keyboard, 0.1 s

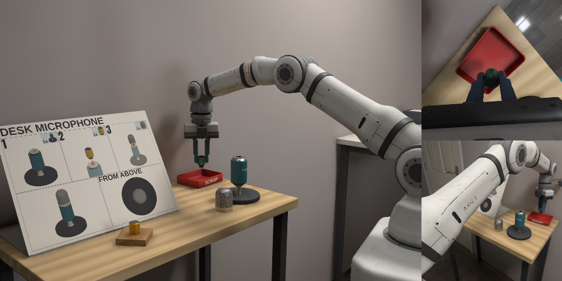R -30 354 1471, 0 100 0, 100 0 9, 23. Camera 1236, 0 19 98, 100 0 0

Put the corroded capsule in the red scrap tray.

> a1 f8 w1 e1 x23
